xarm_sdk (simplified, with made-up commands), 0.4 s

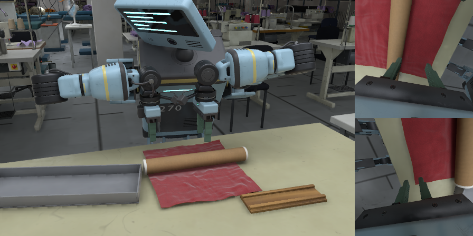R 341 -142 60, -1 2 -100, 99 11 -1, 25. L 403 28 86, 1 0 -100, -99 -12 -1, 62. Base. Camera 1289 -184 509, -92 13 -37, 14 99 0
right.set_servo_cartesian([340.7, -142.1, 60.4, -179.3, -0.9, 96.2])
right.set_gripper_position(196)
left.set_servo_cartesian([402.9, 27.7, 85.6, -179.6, -0.2, -83.0])
left.set_gripper_position(476)
base.move(0.0, 0.0, 0.0)

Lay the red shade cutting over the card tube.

right.set_servo_cartesian([340.7, -142.2, 60.5, -179.4, -0.9, 96.2])
left.set_servo_cartesian([332.1, 70.1, 78.1, -179.8, -0.1, -82.9])
